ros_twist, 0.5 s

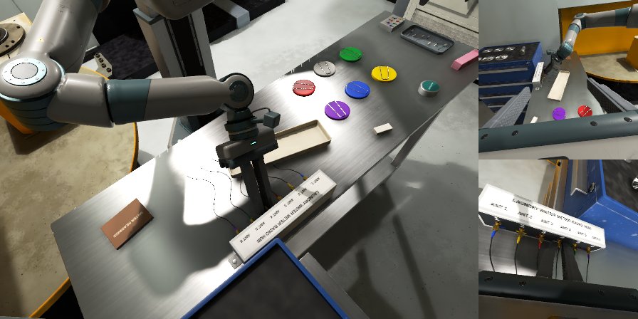R 725 -314 30, 61 -30 -73, -8 -94 32, 15. L 646 164 292, -6 -92 -38, -100 4 5, 128. Camera 901 -471 600, -46 30 -84, 67 74 -10

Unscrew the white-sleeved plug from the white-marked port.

right_twist: {linear: {x: 0.000, y: -0.002, z: 0.002}, angular: {x: 1.52, y: -0.12, z: -0.01}}
right_gripper: {position: 0.015}
left_twist: {linear: {x: 0.000, y: -0.001, z: 0.000}, angular: {x: 0.00, y: 0.00, z: 0.00}}
left_gripper: {position: 0.128}
